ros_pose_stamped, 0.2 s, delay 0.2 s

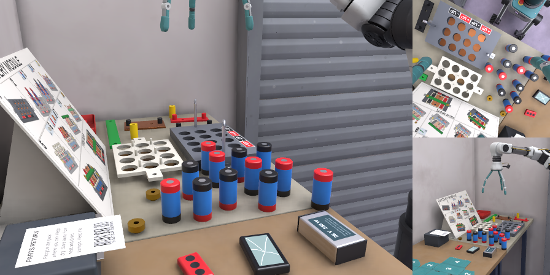R 592 -119 313, 0 0 -100, 0 100 0, 175, tips 0 -96 200, 83 48 200, -83 48 200. Base. Camera 779 606 320, -25 -92 -31, -97 26 -1
pose: {position: {x: 0.5925, y: -0.1188, z: 0.3127}, orientation: {x: 0.000, y: -1.000, z: 0.000, w: 0.001}}
gripper: {position: 0.1749}
thumb: {thumb_x: 0.0000, thumb_y: -0.0962, thumb_z: 0.1996}
index: {index_x: 0.0832, index_y: 0.0479, index_z: 0.1996}
middle: {middle_x: -0.0832, middle_y: 0.0480, middle_z: 0.1996}
base: {forward: 0.0000, left: 0.0000, turn_left: 0.000}

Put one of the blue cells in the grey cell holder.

pose: {position: {x: 0.5927, y: -0.1189, z: 0.3125}, orientation: {x: 0.000, y: -1.000, z: -0.001, w: 0.001}}
base: {forward: -0.0137, left: 0.1115, turn_left: -0.075}
